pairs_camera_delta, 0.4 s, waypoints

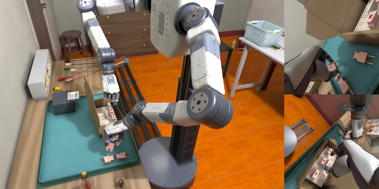R -151 25 1076, -18 71 68, 40 69 -61, 23, tips 15 21 124, 15 73 125, 6 44 74, -10 40 66, -22 40 59. L -137 218 932, -21 91 35, 97 24 -2, 14, tips 15 -26 124, 15 -66 126, 7 -45 63, -10 -43 56, -22 -42 51. Base. Camera 792, 1 -81 -59

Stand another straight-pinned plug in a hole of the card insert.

R: position x=+36 y=+38 z=-97 rotation rx=+5.4 ry=-4.6 rz=-13.7 grip=-1 thumb thumb_x=+0 thumb_y=+0 thumb_z=+0 middle middle_x=+0 middle_y=-1 middle_z=+0 ring ring_x=+0 ring_y=+0 ring_z=+0 little little_x=+0 little_y=+0 little_z=+0 | L: position x=+97 y=-50 z=+63 rotation rx=-17.8 ry=+6.5 rz=+15.3 grip=-14 thumb thumb_x=+1 thumb_y=-14 thumb_z=-4 index index_x=+2 index_y=+15 index_z=-4 middle middle_x=+0 middle_y=+0 middle_z=+0 ring ring_x=+0 ring_y=+0 ring_z=+0 little little_x=+1 little_y=+0 little_z=+0 | base forward=+0 left=+0 turn_left=+0.0
